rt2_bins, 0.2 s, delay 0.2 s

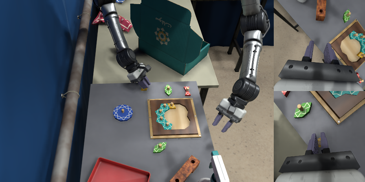R 166 -78 35, 32 55 -77, 86 -50 0, 12. L 484 201 123, 42 -48 -77, -75 -66 0, 32. Base. Camera 1063 -152 997, -66 2 -75, 3 100 0

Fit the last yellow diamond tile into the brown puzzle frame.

0 131 129 146 128 128 128 255 128 128 128 128 128 128 168 128 128 128
